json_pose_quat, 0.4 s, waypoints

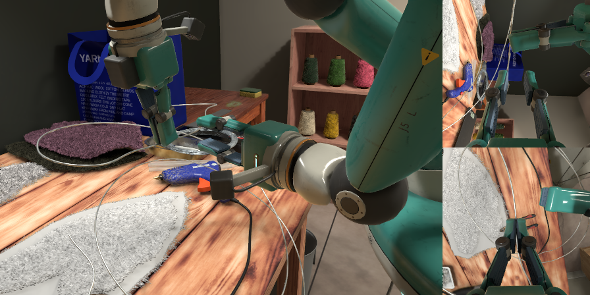R 559 -43 274, -14 -20 -97, -74 67 -3, 1. L 494 -39 270, 64 -77 0, 0 0 100, 24. Camera 504 452 446, -5 -93 -37, -100 6 -2
{"right": {"position": [0.559, -0.043, 0.274], "rotation": [0.103, 0.401, -0.908, 0.064], "gripper": 0.001}, "left": {"position": [0.494, -0.039, 0.270], "rotation": [0.664, 0.665, 0.243, 0.242], "gripper": 0.024}}

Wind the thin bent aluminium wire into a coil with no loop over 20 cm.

{"right": {"gripper": 0.000}}
